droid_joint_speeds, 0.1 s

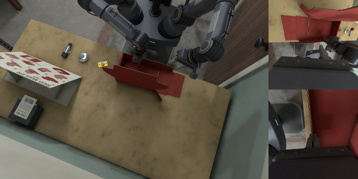R joints -6 48 52 93 -50 80 -21, 403 36 35, 0 -1 -100, 100 8 0, 3. L joints 20 10 21 79 2 90 5, 435 234 210, 3 -43 -90, 7 -90 44, 42. Torso joints 343. Base. Camera 836 169 1049, -24 -9 -97, -36 93 1

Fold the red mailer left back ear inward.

[0.00, 0.00, 0.00, 0.00, 0.00, 0.00, 0.00, 1.00, 0.00, 0.00, 0.00, 0.00, 0.00, 0.00, 0.00, 0.61, 0.000, 0.001, -0.015, 0.00]
